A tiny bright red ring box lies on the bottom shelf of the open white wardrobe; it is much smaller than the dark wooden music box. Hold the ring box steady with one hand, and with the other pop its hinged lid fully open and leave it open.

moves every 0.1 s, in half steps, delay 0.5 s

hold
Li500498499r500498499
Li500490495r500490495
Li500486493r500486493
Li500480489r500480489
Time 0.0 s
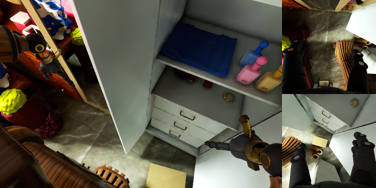C559 R583643288509590543598484513126t500425645i523574647m500574647r477574647e564608181 L399666372500600500589500454126t500576645i523426647m500426647r477426647e346572315

Li500485491r500485491
Li500487491r500487491
Li500491493r500491493
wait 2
Ri500503499r500503499
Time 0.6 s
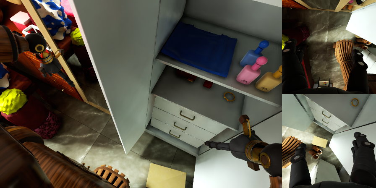C559 R583643288509590543598484513126t500425645i523574647m500574647r477574647e564608181 L399666372500600500589500454126t500576645i523406636m500426647r477406636e346572315

Ri500511495r500511495
Ri500517491r500517491
Ri500519489r500519489
Ri500516489r500516489
Ri500512491r500512491
Ri500508493r500508493
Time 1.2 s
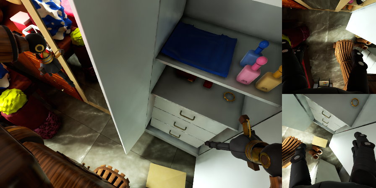C559 R583643288509590543598484513126t500425645i523577645m500574647r477577645e564608181 L399666372500600500589500454126t500576645i523398630m500426647r477398630e346572315

Ri500505496r500505496
Rt500501500m500499500
R503508510506498500500t500509500m500491500
R508522529514496503500t500512500m500488500
R512538547522494506500t500511500m500489500
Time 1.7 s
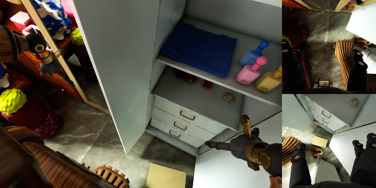C559 R583643288509590543598484513126t500424645i523600631m500574647r477600631e564608181 L399666372500600500589500454126t500576645i523398630m500426647r477398630e346572315

R517548562527494508500t500509499m500490499
R517548562527496508500t500507499m500489499e541648534
R514540551524500504500t500506500m500489500e535644543
R508534547520500504500t500507500m500488500e519604540
R506532543516500503500t500507500m500489500e508574529
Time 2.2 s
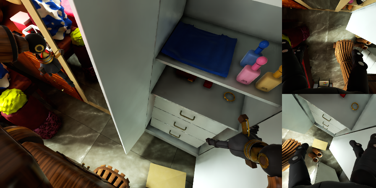C559 R584648294506586551598485514109t500435645i523603629m500562647r477603629e569618182 L398666372500600500589500454126t500576645i523398630m500426647r477398630e346572315

R508532547516502503500t500508500m500495500e503576530
R513542557520506506500t500509500m500496500e500596546
R515550565522508506500t500509500e489610555
R516554574522510506500t500509500
R515556580521514508500t500503500i500498501m500489499r500498501
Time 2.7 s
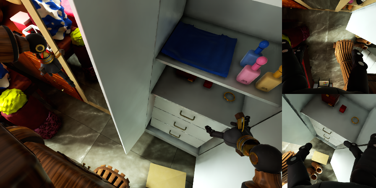C559 R588659309500573568598488513083t500445645i523603629m500545647r477603629e576649191 L399666372500600500589500454126t500576645i523398630m500426647r477398630e346572314

R513558583521516508500i500500501m500499500r500500501
R515560586517518507500t500502499
R517560588515522507500t500503499
R518558592512526505500t500503500i500501500r500501500
R520558600506528504500
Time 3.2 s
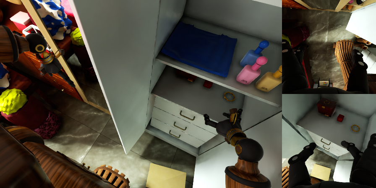C559 R592672328502559581600493503066t500455645i523602629m500539646r477602629e572680209 L399666372500600500589500454126t500576645i523398630m500426647r477398630e346572315

R519554608498530504500
R521550608494530503500
R524540596492530501500
R526530578490528501500
R523520558490522501500
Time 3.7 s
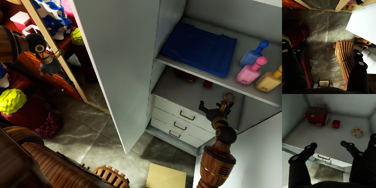C559 R597689354516549586598500482065t500458645i523603629m500540647r477603629e555704237 L399666372500600500589500454126t500576645i523398630m500426647r477398630e346572315

R521512540494518501500
R514504519
R506500502498504500500
L500498498
R502498498
